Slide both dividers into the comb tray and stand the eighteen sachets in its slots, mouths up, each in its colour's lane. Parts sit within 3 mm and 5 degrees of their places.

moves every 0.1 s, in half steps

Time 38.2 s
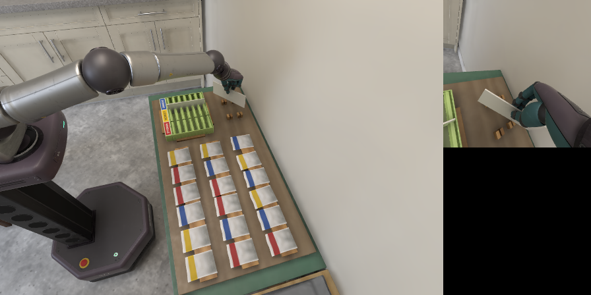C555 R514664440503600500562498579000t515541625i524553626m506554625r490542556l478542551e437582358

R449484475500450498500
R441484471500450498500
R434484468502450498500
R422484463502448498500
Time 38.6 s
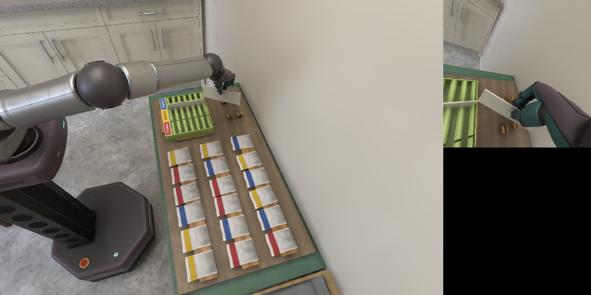C555 R504662435505600502534497594000t514542625i524554626m506554625r490542556l478542551e438582346

R411484457502448498500
R394484451500448498500e489494406
R382488447500450498500
R377500444500450498500
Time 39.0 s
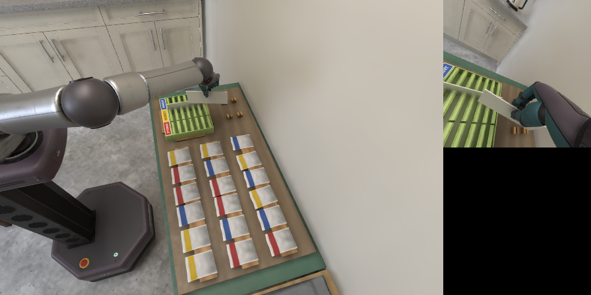C555 R488659428506600504507496600000t514542625i524554626m506554625r490542556l478542551e437581332

R381514445502450498500
R400534453502452500500
R422548463502458500500
R451554477500466502500
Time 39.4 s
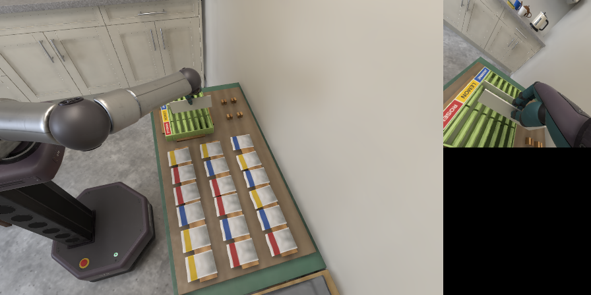C555 R472665421505600506482495598000t514542625i524554626m506554625r490542556l478542551e435584320

R472548486500476502500
R487532494
R494518497500494500500
hold
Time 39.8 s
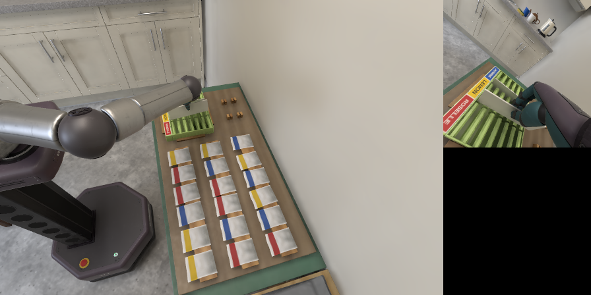C555 R470670420504600507474495596000t514542625i524554626m506554625r490542556l478542551e436589319

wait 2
R498498500
R500502500500500502500
R502506500499502506500
R504512501
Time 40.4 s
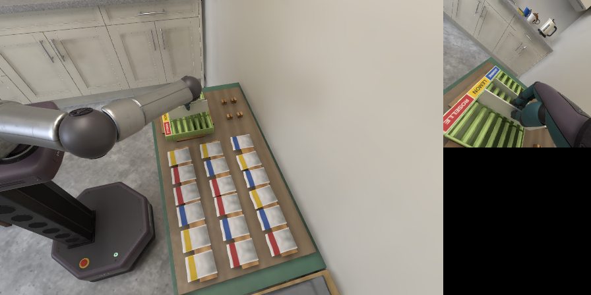C555 R470671420504600507474495596000t514542625i524554626m506554625r490542556l478542551e437590319

R502512500
R500510500500502502500
R498506500
R498506498
